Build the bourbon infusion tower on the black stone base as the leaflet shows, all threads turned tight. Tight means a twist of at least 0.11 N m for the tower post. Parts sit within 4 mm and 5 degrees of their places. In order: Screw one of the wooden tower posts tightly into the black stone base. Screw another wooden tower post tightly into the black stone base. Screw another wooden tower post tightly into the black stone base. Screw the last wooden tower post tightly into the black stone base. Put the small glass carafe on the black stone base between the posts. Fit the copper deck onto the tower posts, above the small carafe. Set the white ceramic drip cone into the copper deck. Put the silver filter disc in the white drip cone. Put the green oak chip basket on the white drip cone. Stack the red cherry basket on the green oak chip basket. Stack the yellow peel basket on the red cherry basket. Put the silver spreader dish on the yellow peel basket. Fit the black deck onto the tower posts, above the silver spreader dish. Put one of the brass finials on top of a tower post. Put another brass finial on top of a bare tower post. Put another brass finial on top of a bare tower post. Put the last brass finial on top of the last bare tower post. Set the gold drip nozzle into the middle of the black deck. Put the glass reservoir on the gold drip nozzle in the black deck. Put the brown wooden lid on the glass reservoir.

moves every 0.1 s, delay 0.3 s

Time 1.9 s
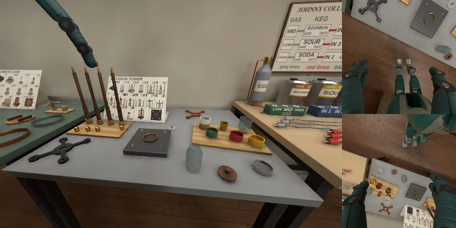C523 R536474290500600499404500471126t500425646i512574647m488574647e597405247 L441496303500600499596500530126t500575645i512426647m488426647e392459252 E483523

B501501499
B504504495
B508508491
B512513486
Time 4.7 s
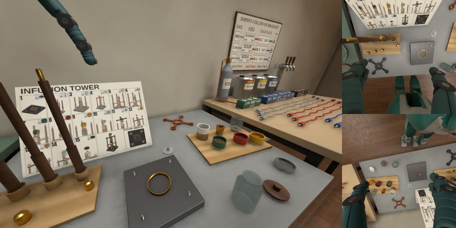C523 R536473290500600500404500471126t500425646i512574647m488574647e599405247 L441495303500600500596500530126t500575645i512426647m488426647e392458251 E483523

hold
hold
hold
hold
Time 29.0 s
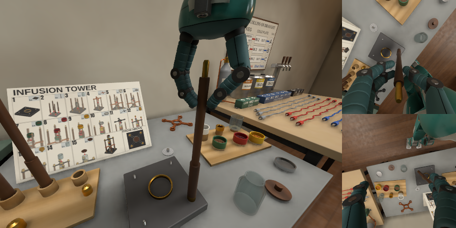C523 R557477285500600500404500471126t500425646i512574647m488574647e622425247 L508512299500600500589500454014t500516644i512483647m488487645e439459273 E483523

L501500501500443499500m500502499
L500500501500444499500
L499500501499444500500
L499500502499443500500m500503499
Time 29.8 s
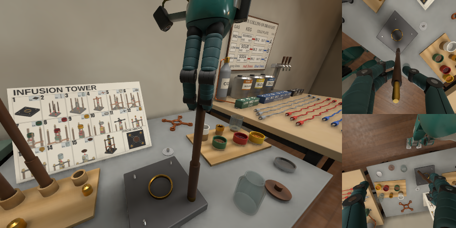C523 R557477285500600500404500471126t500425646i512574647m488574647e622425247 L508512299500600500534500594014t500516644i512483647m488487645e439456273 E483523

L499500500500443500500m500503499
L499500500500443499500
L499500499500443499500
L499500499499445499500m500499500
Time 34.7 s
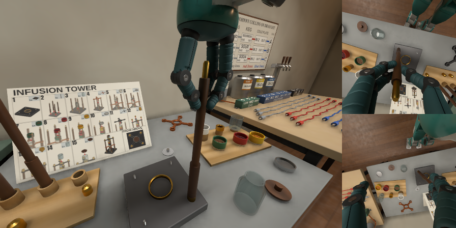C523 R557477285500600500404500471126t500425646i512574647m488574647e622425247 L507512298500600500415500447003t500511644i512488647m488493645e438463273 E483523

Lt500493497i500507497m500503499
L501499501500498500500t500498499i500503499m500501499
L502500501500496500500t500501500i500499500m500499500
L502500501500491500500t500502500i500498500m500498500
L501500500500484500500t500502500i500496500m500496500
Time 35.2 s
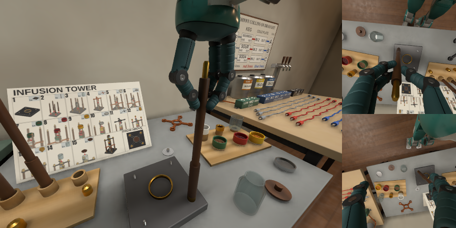C523 R557477285500600500404500471126t500425646i512574647m488574647e622425247 L507512298500600500412500452004t500511645i512487647m488492645e438463273 E483523

L501500500500475500500t500502499i500496500m500496500
L500500500500466500500i500498500
L501500499500457500500i500499500
L501500499500451500500
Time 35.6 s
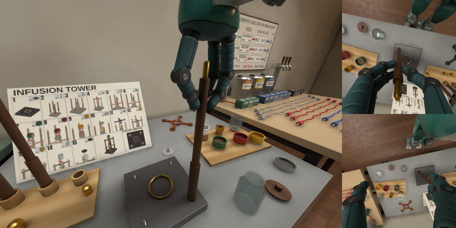C523 R557477285500600500404500471126t500425646i512574647m488574647e622425247 L507512298500600500420500440009t500515645i512485647m488491645e438462273 E483523

L501500499500448500500
L501500500500447500500
L501500500500447500500
L501500500500447500500
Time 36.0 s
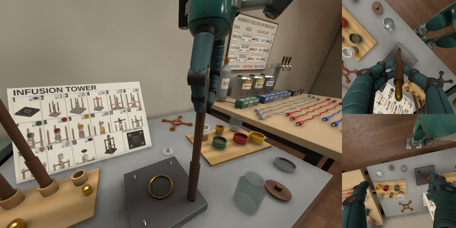C523 R557477285500600500404500471126t500425646i512574647m488574647e622425247 L508512298500600500468500405014t500516644i512483647m488488645e438462273 E483523

L501500501501447500500
L500500501501447499500
L500500501500447499500
L500500501500447499500
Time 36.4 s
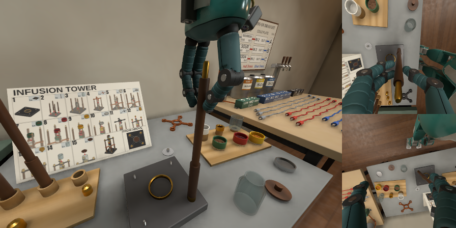C523 R557477285500600500404500471126t500425646i512574647m488574647e622425247 L508512298500600500536500407014t500516644i512483647m488488645e439460273 E483523

L501500501500447500500
L500500501500447500500
L500500500500447500500
L500500500500447500500
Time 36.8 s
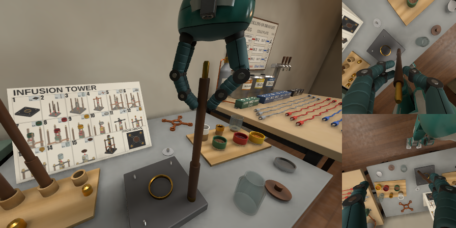C523 R557477285500600500404500471126t500425646i512574647m488574647e622425247 L508512299500600501595500469014t500516644i512483647m488487645e439459273 E483523

L500500501500447499500
L500500501500448499500m500502499
L499499501500456500500
L499499501500466500500
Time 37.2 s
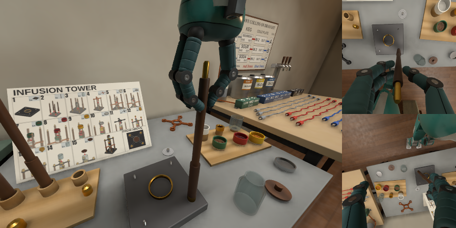C523 R557477285500600500404500471126t500425646i512574647m488574647e622425247 L508512299500600500589500546014t500516644i512483647m488487645e439458273 E483523

L500500501500480500500
Lm500503499
hold
hold
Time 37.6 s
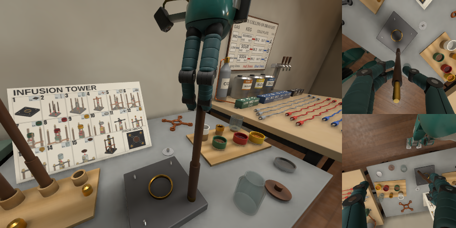C523 R557477285500600500404500471126t500425646i512574647m488574647e622425247 L508512299500600500542500591014t500516644i512483647m488486645e439456273 E483523

L501500500t500498501i500506500m500497501
L503500500500501500500
L502500500500503500500t500497501i500506500
L501500500500505500500t500496501i500501500m500498501
L501500500500508500500t500496500i500501499
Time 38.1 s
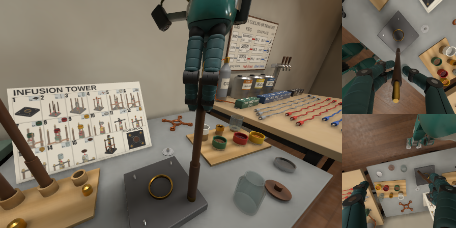C523 R557477285500600500404500471126t500425646i512574647m488574647e622425247 L508512299500600500536500593013t500516644i512484647m488486645e439456273 E483523

L501500500500513500500t500495500
L502500500500521500500t500496498i500506498m500502499
L502500499500530500500t500491496i500512496m500508498
L502500498500539500500t500485492i500517493m500512495
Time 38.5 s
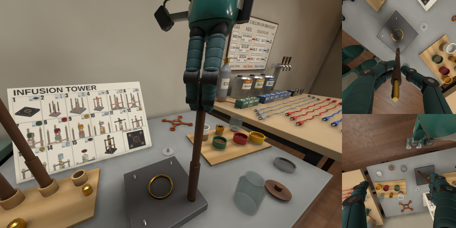C523 R557477285500600500404500471126t500425646i512574647m488574647e622425247 L509512299500600500543500590010t500512646i512485648m488483646e440456273 E483523

L502500498500545500500t500483491i500519492m500513495
L501500498500547500500t500485492i500517493m500509497
L501500498500549500500t500483491i500519492m500510496
L501500498500549500500t500481489i500521490m500511495
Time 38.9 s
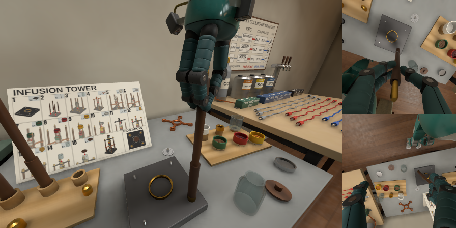C523 R557477285500600500404500471126t500425646i512574647m488574647e622425247 L509512299500600500577500564005t500509645i512487647m488487645e440457273 E483523

L500500498500548500500t500486493i500517493m500508497
L500499498500548500500t500484491i500519492m500510496
L500499498500548500500t500481490i500521491m500511496
L500499499500541500500t500486493i500517493m500508497
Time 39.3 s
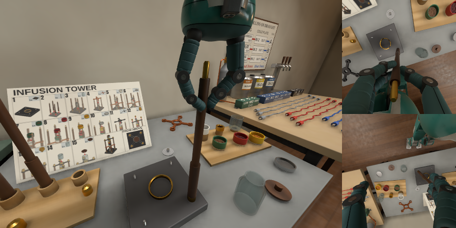C523 R557477285500600500404500471126t500425646i512574647m488574647e622425247 L509512298500600500600500498003t500508644i512487647m488488645e440458273 E483523

L500499499500533500500t500484491i500519492m500510496
L500499500500527500500t500482490i500520491m500512495
L500499500500523500500t500479488i500522490m500514494
L500499500500522500500i500521490
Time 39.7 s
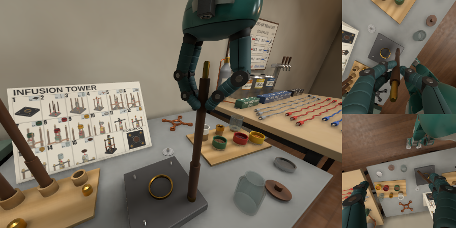C523 R557477285500600500404500471126t500425646i512574647m488574647e622425247 L509512297500600500576500436003t500508644i512487647m488488645e439459273 E483523

L500499500500522500500t500478487m500515493
L500499500500522500500
L500499500500521500500
L501499500500516500500
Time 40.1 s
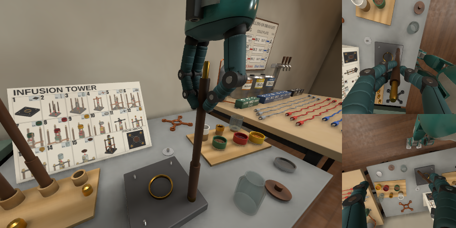C523 R557477285500600500404500471126t500425646i512574647m488574647e622425247 L509512297500600500548500412002t500508644i512488647m488489645e439460273 E483523

L500500500500498500500
hold
hold
hold
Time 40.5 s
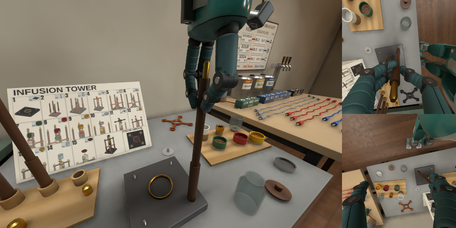C523 R557477285500600500404500471126t500425646i512574647m488574647e622425247 L508512297500600500521500402002t500508644i512488647m488489645e439460273 E483523

hold
Lm500514494
L501499500t500484491i500516493m500510496
Lt500499497i500503497m500500499
L500499500t500512501i500492500m500491502
Lt500515501i500490500m500489501
Lt500515502i500490501m500489502
Lt500507501i500494500m500494501
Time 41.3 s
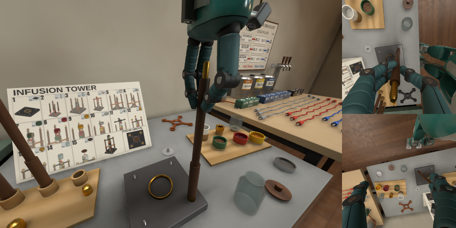C523 R557477285500600500404500471126t500425646i512574647m488574647e622425247 L508512297500600500527501404003t500509644i512488646m488489645e439460273 E483523

Lt500501500i500498500m500498500 E510500
E535500
Li500501500m500501500 E568499
E594499
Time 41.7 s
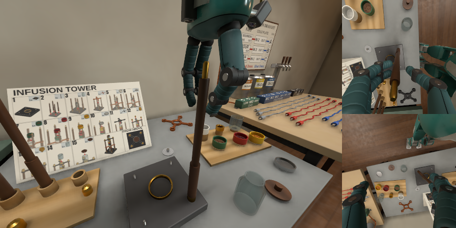C523 R557477285500600500404500471126t500425646i512574647m488574647e622425247 L508512297500600500527500404029t500524645i512477647m488477647e439460273 E483523

E604499
E592500
E563500
hold
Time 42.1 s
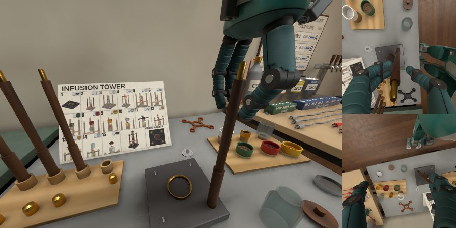C523 R568477269500600500400500493126t500425646i512574647m488574647e622425218 L523512292500600500505500400028t500523645i512478646m488478647e450460285 E496523

hold
hold
hold
hold
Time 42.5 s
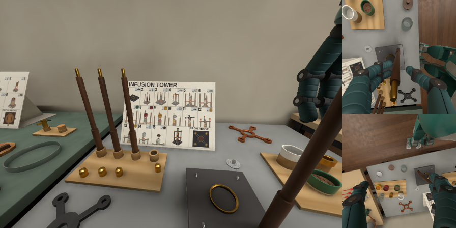C523 R577477244500600500403500525126t500425646i512574647m488574647e612425178 L542512280500600500473500404028t500523645i512478646m488478647e470460296 E515523

hold
L500490500
L500479500
L500466500
L499459501
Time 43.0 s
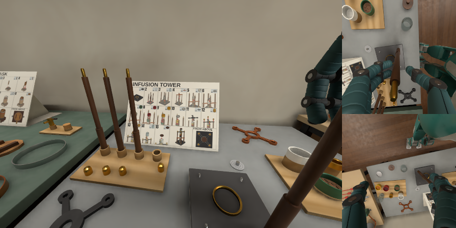C523 R577477243500600500404500527126t500425646i512574647m488574647e611425177 L542512279500600500472500404028t500523645i512478646m488478647e471460297 E515523

L494461505500496500500
L488470510500490500500e488477501
L477479518500481500500e475476505
L468485526500473500500e466482509
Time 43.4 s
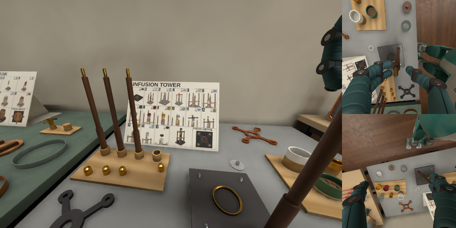C523 R577477243500600500404500527126t500425646i512574647m488574647e611425177 L542499279500600501471501404028t500523645i512478646m488478647e471453296 E515523

L465489528500469500500
L466493527499467500500
L469494525500467500500
L471496523500467501500
